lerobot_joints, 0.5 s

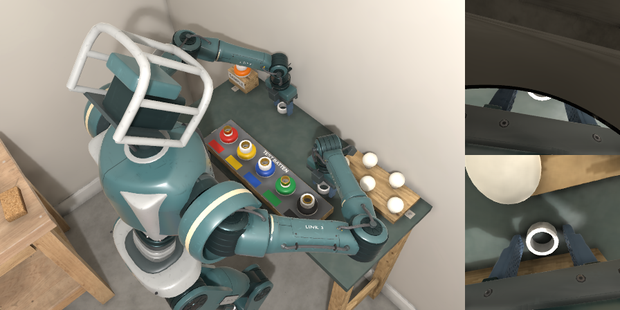R joints 68 40 -88 100 -109 81 -119, 441 -165 15, 0 0 -100, 0 -100 0, 57. L joints 86 23 -112 64 -86 64 -138, 579 163 15, 7 0 -100, 0 -100 0, 57. Torso joints 392. Base. Camera -130 -609 1195, 30 50 -81, 76 -64 -11
{"right_j1.pos": 68.2, "right_j2.pos": 40.2, "right_j3.pos": -87.9, "right_j4.pos": 100.4, "right_j5.pos": -109.1, "right_j6.pos": 81.4, "right_j7.pos": -118.9, "right_grip.pos": 52, "left_j1.pos": 85.7, "left_j2.pos": 22.5, "left_j3.pos": -111.9, "left_j4.pos": 64.2, "left_j5.pos": -85.8, "left_j6.pos": 63.9, "left_j7.pos": -137.7, "left_grip.pos": 52, "t1.pos": 391.8, "forward.pos": 0.0, "left.pos": 0.0, "turn_left.pos": 0.0}

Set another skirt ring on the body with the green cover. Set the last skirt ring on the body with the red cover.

{"right_j1.pos": 68.1, "right_j2.pos": 40.2, "right_j3.pos": -87.9, "right_j4.pos": 100.4, "right_j5.pos": -109.2, "right_j6.pos": 81.3, "right_j7.pos": -118.9, "right_grip.pos": 31, "left_j1.pos": 85.7, "left_j2.pos": 22.4, "left_j3.pos": -112.0, "left_j4.pos": 64.1, "left_j5.pos": -85.9, "left_j6.pos": 64.0, "left_j7.pos": -137.5, "left_grip.pos": 31, "t1.pos": 391.7, "forward.pos": 0.1, "left.pos": 0.0, "turn_left.pos": 0.0}
